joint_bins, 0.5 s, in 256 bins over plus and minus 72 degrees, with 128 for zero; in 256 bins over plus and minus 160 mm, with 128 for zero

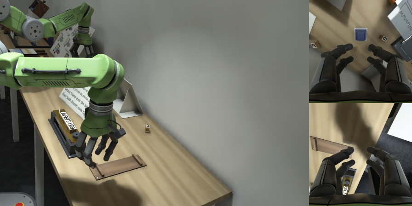R joints 16 -20 75 46 136 126 -101, 475 -308 122, 0 0 -100, -76 -65 0, 30, tips 18 -23 147, 18 23 147, -18 23 146, -18 -23 147. L joints 44 -5 51 64 124 143 53, 390 494 134, -1 -1 -100, -89 45 0, 37, tips 19 26 146, 18 -26 147, -18 -26 147, -18 26 147. Torso joints 789. Base. Camera 442 -907 600, 25 87 -43, 97 -19 18

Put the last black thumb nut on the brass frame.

128 128 128 128 128 128 128 60 128 128 128 128 128 128 128 128 128 128 128 128 139 146 96 128 145 103 181 74 128 128 128 128 128 128 128 128 128 128 128 128 128 128 128 128
